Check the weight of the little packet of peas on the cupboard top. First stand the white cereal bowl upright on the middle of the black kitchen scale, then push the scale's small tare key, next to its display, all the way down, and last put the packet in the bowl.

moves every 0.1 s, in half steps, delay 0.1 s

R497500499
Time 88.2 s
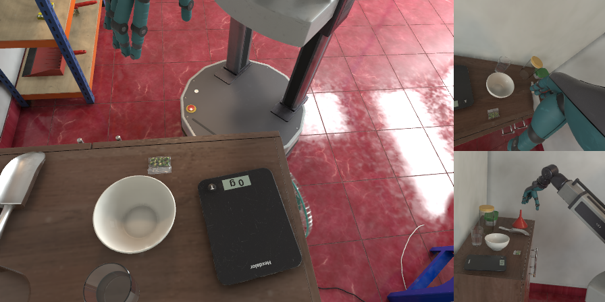C560 R481581341500600499439499421093t515490622i521603619m504605623r487605619l472601598e502545385

R493510494496496502500t500504500i500497501m500496500r500496500l500498501
R486524486489490505500t500507500i500494502m500493500r500493500l500495503
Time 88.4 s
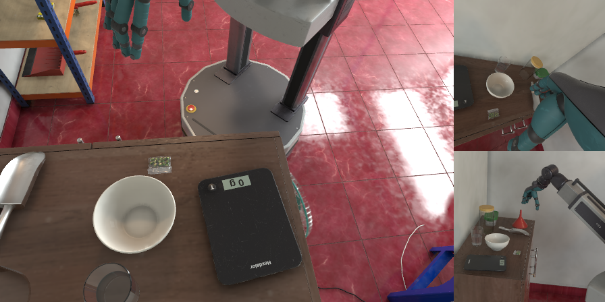C560 R481581341499600499439499420093t515490622i521603619m504605623r487605619l472601598e502545385

R481536480482482508500t500510500i500491503m500490500r500490500l500493504
R477546477477478507500t500511500i500490503m500489500r500490500l500494503
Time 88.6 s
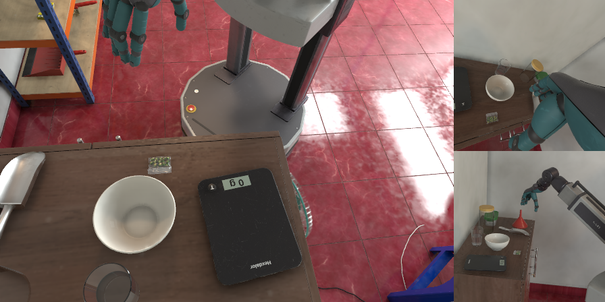C560 R480584339497600494444493418089t515495622i521599620m504600623r488600620l472598600e501549386

R476552473473478509500t500511500i500489502m500489500r500489500l501493503
R477554471472476510500t500511500i500489501m500489500r500489500l501492503
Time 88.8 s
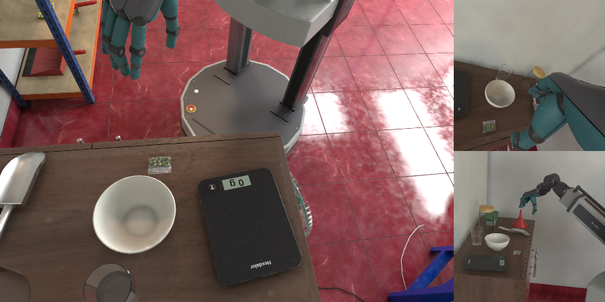C560 R477589336495599484451484414076t515502622i521593622m504593623r488594620l472594602e499555388

R475556467472476512500t500510500i500489501m500489500r500489500l501491503
R473556461472476512500t500507500i500494500m500489500r500490500l500490503
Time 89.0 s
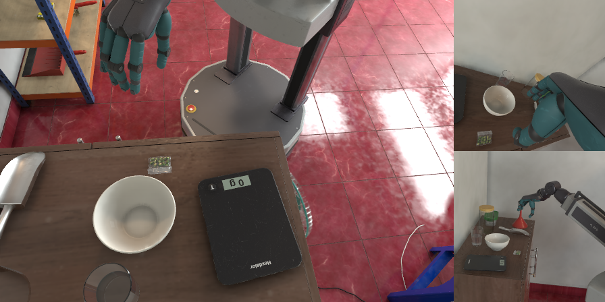C560 R475595332493596474460473412062t515508622i521586623m504587623r488587620l472589604e496564390

R472560458472474510500t500506500i500494500m500495500r500496500l500492502
R472560460472474510500t500505500m500496500r500496500l500498501
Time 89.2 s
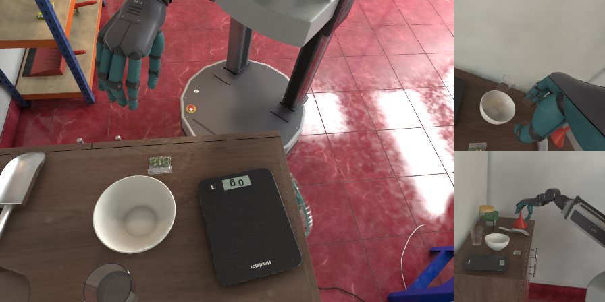C560 R472601327491593464470463412052t515513622i521581623m504580623r488580620l472583606e493572391

R475560465472476510500t500498500i500498500l500498500
R480562474472476510500t501510498i500491500m500494499l500499500
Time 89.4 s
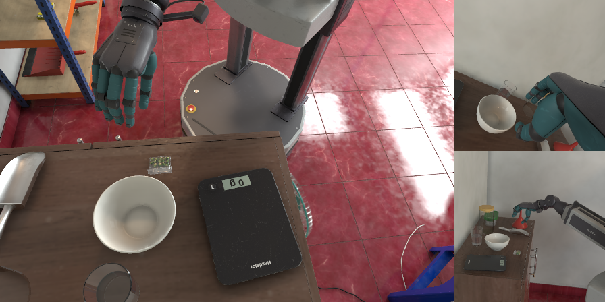C560 R470608323492588454480453414047t515516622i521579623m504579623r488579620l472581606e488581391

R486562482474476511500t500498500i500499500m500499500
R491564489474476511500t500502500m500501500
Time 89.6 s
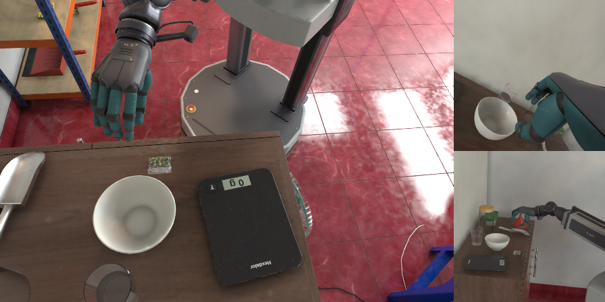C560 R468614320493583444490444418041t516519622i521575623m504576623r488578620l472580606e484590391

R495564493473476509500l500498501
R497564493473476509500
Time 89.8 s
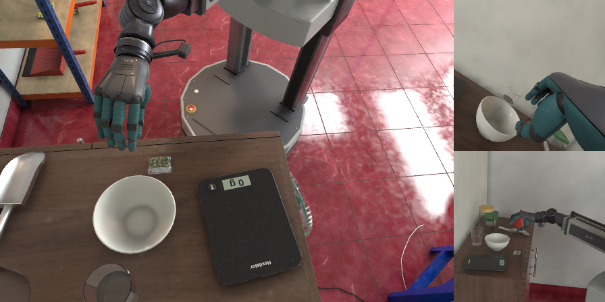C560 R468621318495577436500436423044t515517622i521577623m504577623r488578620l472580607e480600392

R498558490476478510500l500499500
R497546488480482508500l500501500
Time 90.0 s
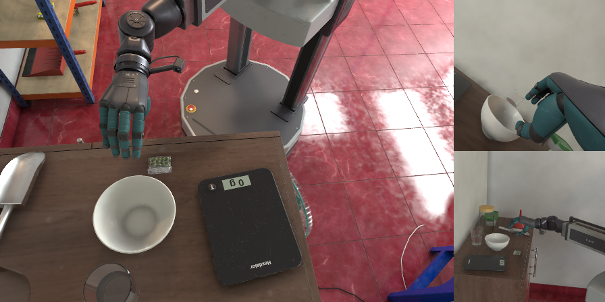C560 R467628317498570429509429430045t515518622i521578623m504578623r488578620l472578607e477610392

R496528491487488505500
R497512497
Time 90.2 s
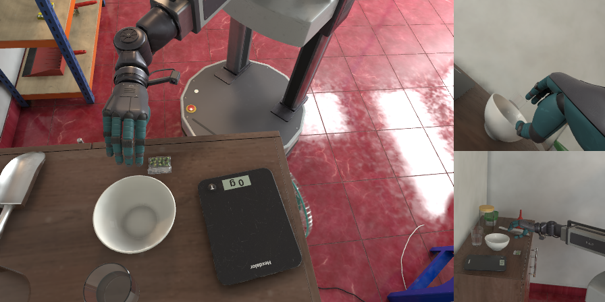C560 R467632316500565424515425436045t515518622i521578623m504578623r488578620l472579607e474617391

hold
hold
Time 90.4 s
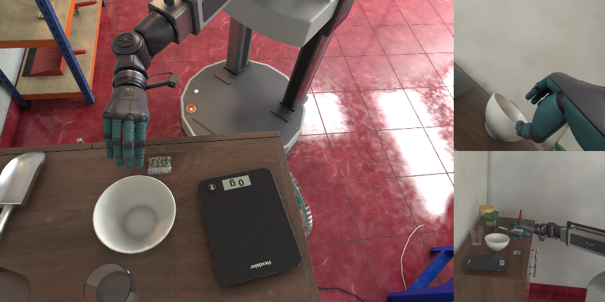C560 R467633316501564423517424437045t515518622i521578623m504578623r488578620l472579607e473619391

R498504496r500499500
R497522488t500504500i500496500m500496500r500495500l500496501
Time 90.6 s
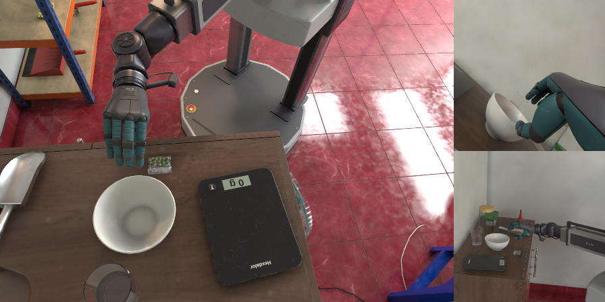C560 R467633316501564423517424437045t515518622i521578623m504578623r488578620l472579607e473619391

R497542482t500505500i500495500m500495500r500494500l500495501
R496550480t500505500i500495500m500495500r500494500
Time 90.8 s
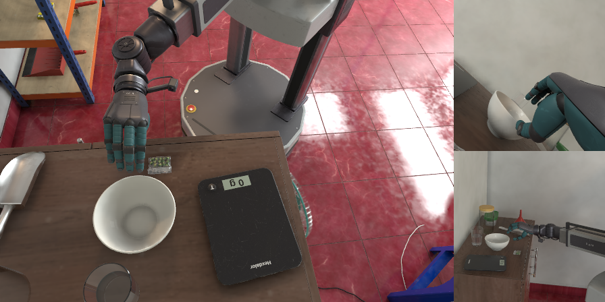C560 R467636314501564423517424437041t515519622i521576623m504576623r488575620l472578607e473621390

R496550480t500504500i500495500m500495500r500494500l500495500
R498542484t500504500i500495500m500495500r500494500l500495500
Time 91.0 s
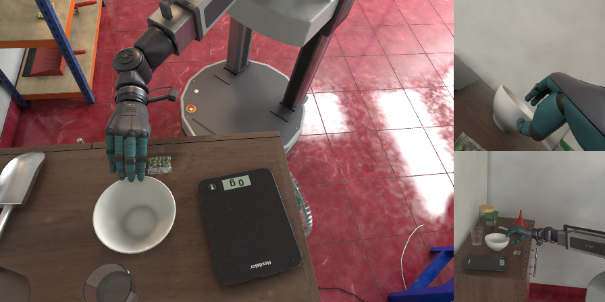C560 R467641312501564423517424437035t515522622i521573623m504573623r488572620l472575608e472625387

R499536487t500504500i500495500m500495500r500494500l500495500
R500520494t499504500i500495500m500495500r500494500l500494500
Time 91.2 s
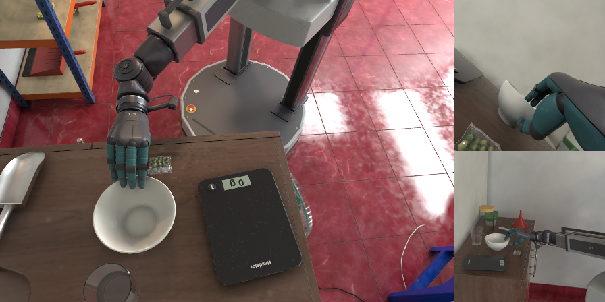C560 R467646310501564423517424437029t516525622i521569623m504569623r488568620l472571608e472629386

Rt499505500i500495500m500495500r500494500l500494500
Rt500505500i500495500m500495500r500494500l500494500
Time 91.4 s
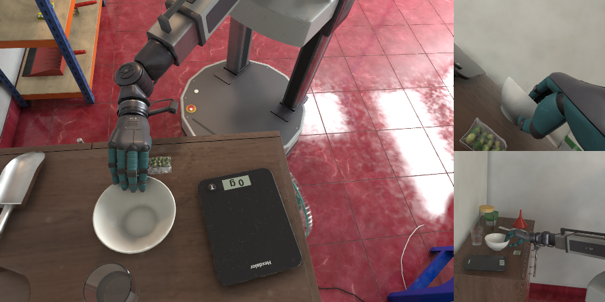C560 R467648309501564423517424437024t515527622i521566623m504566623r488564620l472568608e472632385

Rt500505500i500499500m500495500r500494500l500495500
Rt500505500m500495500r500494500l500499500
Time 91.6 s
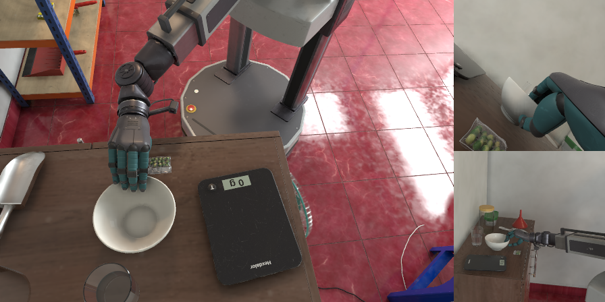C560 R467647309501564423517424437019t515530622i521565623m504563623r488560620l472565608e472631385

Rt500505500m500495500r500494500l501501500
Rt500505500m500495500r500499499
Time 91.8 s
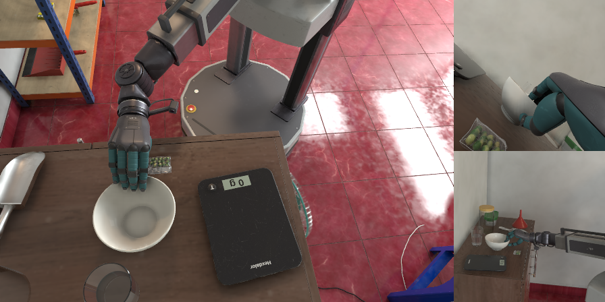C560 R467647309501564424517425437015t515532622i521565623m504560623r487558620l472564608e472631385

Rt500500499m500495500
Rm500495500l500501500
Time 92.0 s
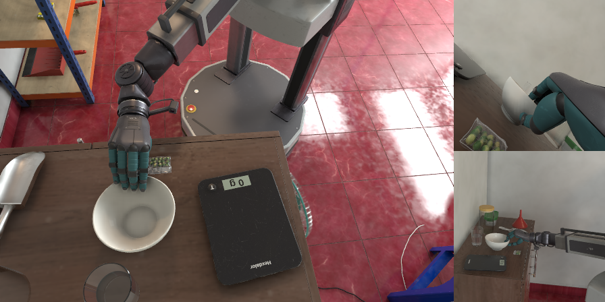C560 R467647309501564424517425437012t515534623i521565623m504557623r487558620l473565608e472631385

Rm500495500
Rt501514495i499491498m500498498r500497499l500499500
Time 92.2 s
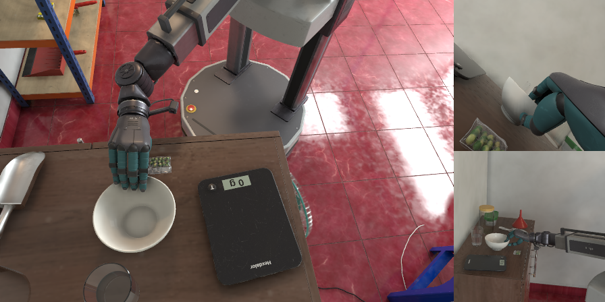C560 R467647309501564424517425437012t515533622i521566623m504554623r487559620l473565608e472631385

Rt503527489i499484496m500495496r500496499
Rt505535482i499479493m501492494r501494498l500498500
